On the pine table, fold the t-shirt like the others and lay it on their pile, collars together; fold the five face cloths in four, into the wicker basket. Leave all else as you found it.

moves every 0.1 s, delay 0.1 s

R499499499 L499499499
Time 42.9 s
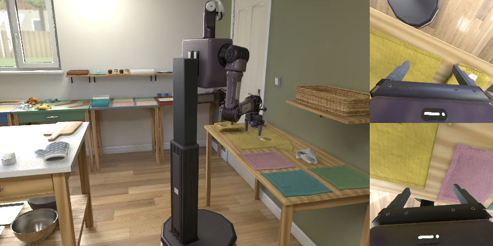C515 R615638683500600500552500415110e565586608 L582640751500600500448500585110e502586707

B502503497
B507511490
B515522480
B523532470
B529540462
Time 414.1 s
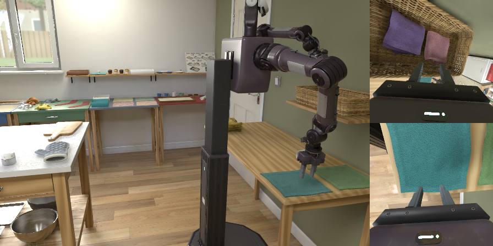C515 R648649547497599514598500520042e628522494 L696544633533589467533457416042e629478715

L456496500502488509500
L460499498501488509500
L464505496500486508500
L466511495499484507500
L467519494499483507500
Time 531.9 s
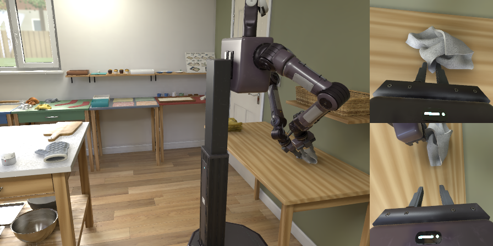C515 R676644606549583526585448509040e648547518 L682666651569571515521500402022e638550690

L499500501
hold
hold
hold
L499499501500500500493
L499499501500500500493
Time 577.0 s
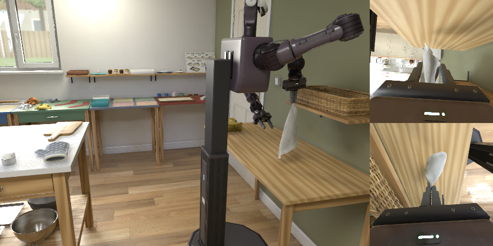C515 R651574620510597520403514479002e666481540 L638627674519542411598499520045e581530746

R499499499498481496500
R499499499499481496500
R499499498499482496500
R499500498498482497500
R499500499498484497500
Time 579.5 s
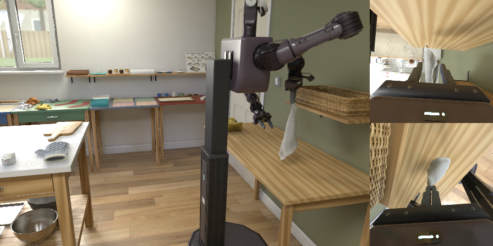C515 R651574620510598520432521430002e665479541 L638627674519542411598499520045e581530746

hold
hold
hold
hold
hold
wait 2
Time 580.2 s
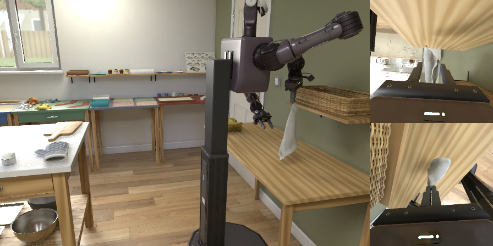C515 R651574620510598520432521430002e665479541 L638627674519542411598499520045e581530746

hold
hold
hold
hold
hold
hold
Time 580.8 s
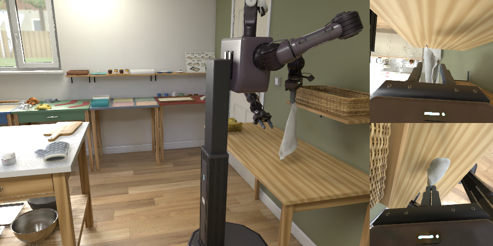C515 R651574620510598520432521430002e665479541 L638627674519542411598499520045e581530746

hold
hold
hold
hold
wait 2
L501496491500498500479
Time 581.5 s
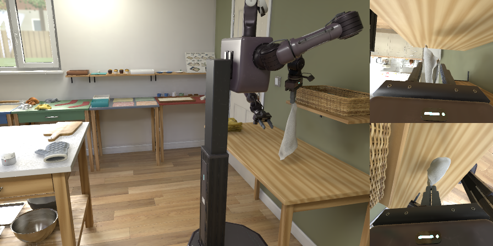C515 R651574620510598520432521430002e665479541 L638627674519542411598499520045e581530746

L504492481499497500500
L506487471499496500500
L508484464499495499500
L508483461499494500500
L508482461498494500500
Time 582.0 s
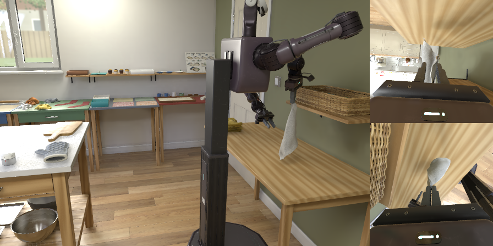C515 R651574620510598520432521430002e665479541 L641622663524541412597499526024e580531746

L508483462498494499500
L507484463498494499500
L506486469499496499500
L504490478500497500500
L502494488
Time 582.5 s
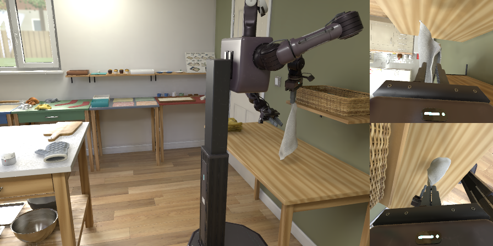C515 R651574620510598520432521430002e665479541 L645613643533538414593500536024e582535744

Le505500499
R499500499
hold
hold
hold
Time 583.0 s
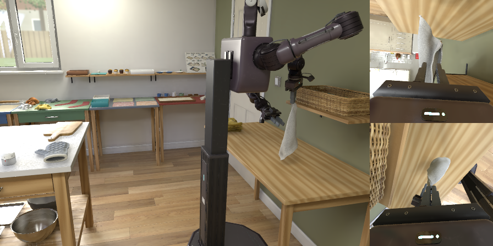C515 R651574620510598520432521430002e665479541 L646612640534538414593500537024e584536744

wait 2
R499499499
hold
L500500498
L501501496
L502502493
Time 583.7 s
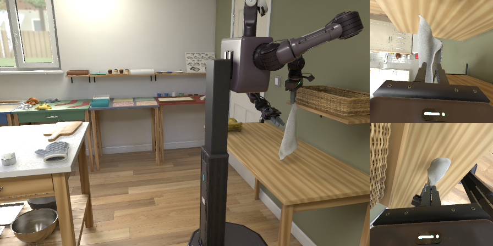C515 R651574620510598520432521430002e665479541 L646612640534538414593500537024e584536744

L502503490
L503504489
L504504488
L504504488
L504504488
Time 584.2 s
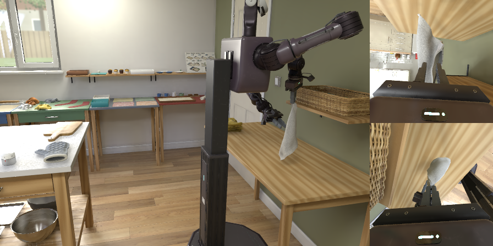C515 R651574620510598520432521430002e665479541 L648614635534538414593500537024e587540742

L504505488
L503505488
L503506491
L503508495
L503510497
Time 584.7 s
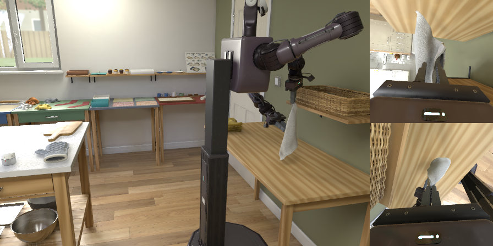C515 R651574620510598520432521430002e665479541 L651617630534538414593500537024e592544739

L503511500
L502511500
L502511501
L502509500
L501506500
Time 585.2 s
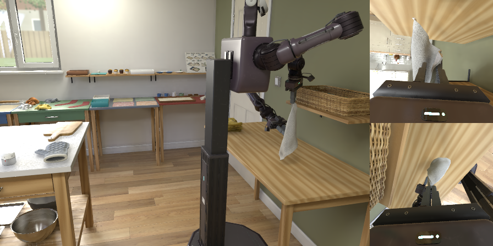C515 R651574620510598520432521430002e665479541 L652623629534538414593500537024e594548736

hold
hold
hold
L499500499500500500476
hold
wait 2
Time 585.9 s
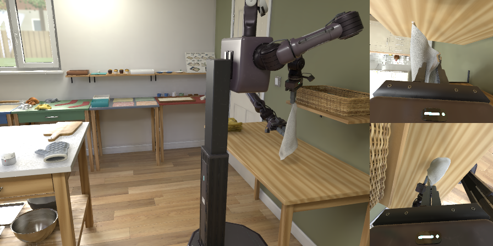C515 R651574620510598520432521430002e665479541 L653625629534538414593500537023e594549736

L499499500
hold
hold
hold
hold
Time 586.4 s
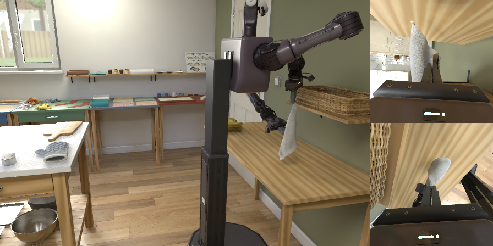C515 R651574620510598520432521430002e665479541 L653625630534538414593500537003e594549736

hold
hold
hold
hold
hold
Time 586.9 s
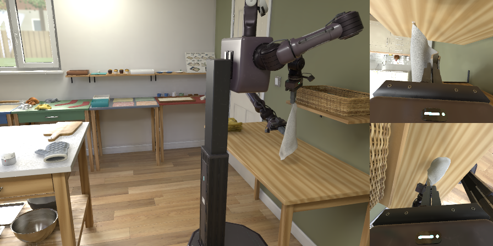C515 R651574620510598520432521430002e665479541 L653625630534538414593500537003e594549736

hold
L498498503502500500500
R500500499501502501500 L497497508504500501500e501490505
R500500499501504502500 L495495514507501502500
R501500499501505502500 L494493517510501503500
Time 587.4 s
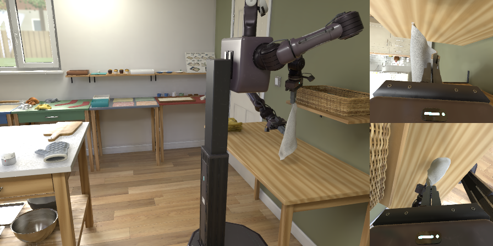C515 R651574620509598520431521431002e665479540 L653625631534540415593500537003e594547737

R501500499501505502500 L493491520512501503500
R500501499501505502500 L492490521513502504500
R500501498501506502500e498500498 L493489521513502504500
R500502498501507503500 L493488520513502504500
R500503497501507503500 L493487520514502504500
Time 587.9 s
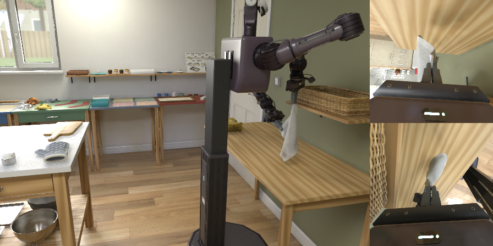C515 R652575619507598521423519439002e665480538 L649620643529560425594498535003e590535743

R500506495502508503500 L493486520515501504500
R500510493503509503500 L493485521517501504500
R500513490503509504500 L493483520517502504500
R501515489503509504500 L494483517517502504500
R501516490503510503500 L495484513517502504500
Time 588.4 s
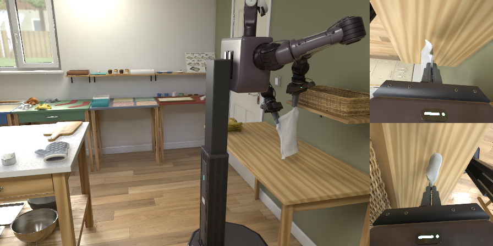C515 R653580617504597524414516452002e665486533 L646612655522581445595495531003e587526746

R501518491503510503500 L496486507516502503500e527492496
R501518492504509503500 L497487503515502502500
R501520492505509503500 L498488502514502502500
R500521492505509503500 L497489501513502502500
R500522492504509503500 L497490500512502501500
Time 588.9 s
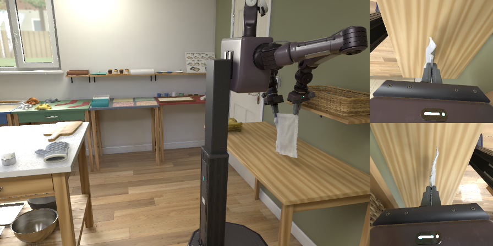C515 R654590612503595530406513469002e663495524 L644604659516594470596492526003e600522744

R500521493504508503500 L498491500511502501500
R500516495503506502500 L498493501509501501500
R499511496502504501500 L498496501506501501500e519493490
R499506498 L498498502504501500500e512493493
Le504496499
